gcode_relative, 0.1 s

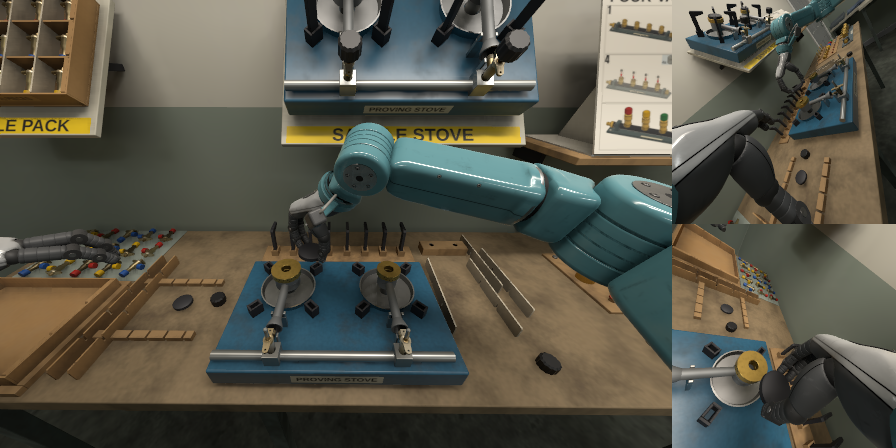R 557 51 161, 1 2 -100, 71 70 2, 44, tips 15 13 124, 21 72 125, 4 71 125. L 410 384 186, 18 -19 -96, -65 72 -26, 96, tips 16 36 106, 21 -130 107, 4 -130 108. Base. Head 0 33. Camera 212 0 438, 84 0 -54, 0 -100 0

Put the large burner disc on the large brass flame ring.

T1 G91 G1 X-2.3 Y13.7 Z-3.0 A0.0 B0.0 C0.0 S29.7
